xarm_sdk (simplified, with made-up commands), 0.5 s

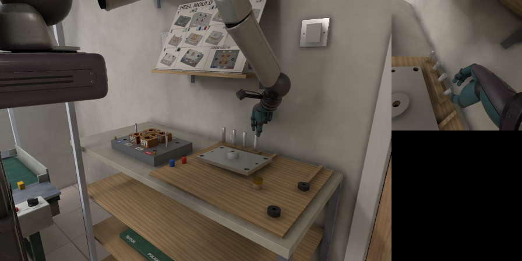R 713 18 107, 10 14 -99, 61 77 17, 28, tips 15 25 124, 24 68 125, 6 68 126, -10 40 67, -21 39 60. Base. Camera -9 -557 380, 58 76 -29, 80 -60 -1
arm.set_servo_cartesian([713.2, 17.9, 106.8, 170.2, -0.2, 141.7])
arm.set_gripper_position(244)
arm.move_thumb(15.0, 25.4, 124.4)
arm.move_index(23.7, 68.3, 125.3)
arm.move_middle(5.9, 67.7, 125.5)
arm.move_ring(-9.8, 40.2, 66.6)
arm.move_little(-20.9, 39.4, 59.6)
base.move(0.0, 0.0, 0.0)

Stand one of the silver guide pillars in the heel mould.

arm.set_servo_cartesian([713.2, 19.2, 92.7, 170.1, 0.0, 141.2])
arm.set_gripper_position(245)
arm.move_thumb(15.0, 25.6, 124.4)
arm.move_index(23.9, 67.7, 125.5)
arm.move_middle(5.9, 67.9, 125.6)
arm.move_ring(-9.9, 40.3, 67.0)
arm.move_little(-20.8, 39.5, 59.1)
base.move(-0.1, -0.2, 0.0)
